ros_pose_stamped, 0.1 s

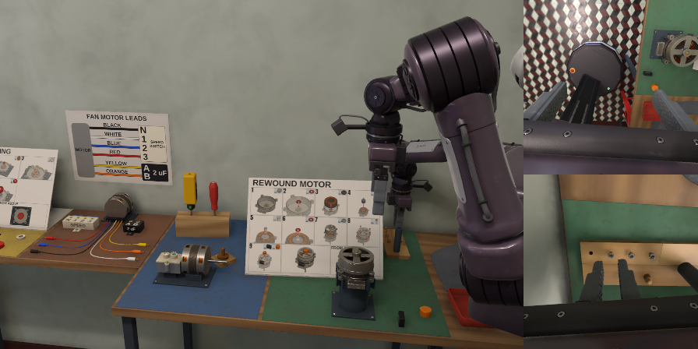R 500 -633 861, 0 0 -100, -57 82 0, 18. L 342 21 1227, 0 0 -100, 41 -91 0, 110. Base. Camera 20 895 1606, 54 -77 -35, -82 -57 0
right_pose: {position: {x: 0.5004, y: -0.6333, z: 0.8607}, orientation: {x: -0.301, y: 0.954, z: -0.001, w: 0.001}}
right_gripper: {position: 0.0182}
left_pose: {position: {x: 0.3424, y: 0.0207, z: 1.2269}, orientation: {x: -0.978, y: -0.208, z: 0.000, w: 0.002}}
left_gripper: {position: 0.1100}
base: {forward: 0.0000, left: 0.0000, turn_left: 0.000}

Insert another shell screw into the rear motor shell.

right_pose: {position: {x: 0.4998, y: -0.6327, z: 0.8480}, orientation: {x: -0.301, y: 0.954, z: -0.001, w: 0.000}}
left_pose: {position: {x: 0.3428, y: 0.0208, z: 1.2268}, orientation: {x: -0.978, y: -0.208, z: 0.000, w: 0.002}}
base: {forward: 0.0001, left: 0.0001, turn_left: 0.000}
